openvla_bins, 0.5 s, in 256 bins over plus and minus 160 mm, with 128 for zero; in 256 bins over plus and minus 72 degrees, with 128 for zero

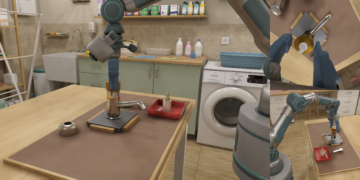R -75 -13 772, -2 97 26, 11 26 -96, 66. Camera 354, 1 -96 -26

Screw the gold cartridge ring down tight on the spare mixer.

145 125 142 129 34 103 187
